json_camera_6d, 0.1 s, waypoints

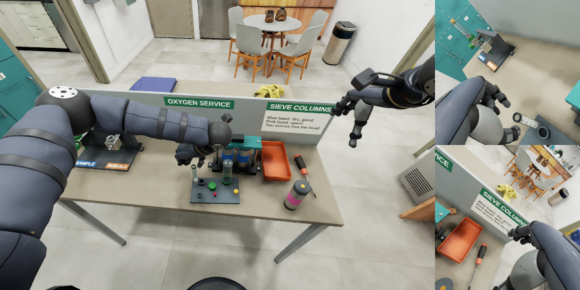R 325 -49 466, 0 67 74, 8 -74 67, 96, tips 15 -12 123, 21 106 124, 4 106 125, -13 107 122, -28 104 102. L -86 61 639, 0 67 74, 90 33 -29, 20, tips 15 -22 124, 15 -71 125, 6 -44 74, -10 -40 66, -21 -39 60. Base. Camera 1515, 0 -67 -74
{"right": {"position": [0.325, -0.049, 0.466], "rotation": [-0.997, -0.060, 0.054, 0.081, -0.738, 0.670], "gripper": 0.096, "thumb": [0.015, -0.012, 0.123], "index": [0.021, 0.106, 0.124], "middle": [0.004, 0.106, 0.125], "ring": [-0.013, 0.107, 0.122], "little": [-0.028, 0.104, 0.102]}, "left": {"position": [-0.086, 0.061, 0.639], "rotation": [0.438, -0.667, 0.602, 0.899, 0.327, -0.291], "gripper": 0.020, "thumb": [0.015, -0.022, 0.124], "index": [0.015, -0.071, 0.125], "middle": [0.006, -0.044, 0.074], "ring": [-0.010, -0.040, 0.066], "little": [-0.021, -0.039, 0.060]}, "base": [0.000, 0.000, 0.000]}

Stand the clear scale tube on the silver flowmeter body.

{"right": {"position": [0.325, -0.050, 0.467], "rotation": [-0.997, -0.060, 0.054, 0.081, -0.738, 0.670], "gripper": 0.096, "thumb": [0.015, -0.012, 0.123], "index": [0.021, 0.106, 0.124], "middle": [0.004, 0.106, 0.125], "ring": [-0.013, 0.107, 0.122], "little": [-0.028, 0.104, 0.102]}, "left": {"position": [-0.086, 0.080, 0.663], "rotation": [0.438, -0.667, 0.602, 0.899, 0.327, -0.291], "gripper": 0.020, "thumb": [0.015, -0.022, 0.124], "index": [0.014, -0.071, 0.125], "middle": [0.006, -0.043, 0.074], "ring": [-0.010, -0.040, 0.066], "little": [-0.021, -0.039, 0.060]}, "base": [0.000, 0.000, 0.000]}
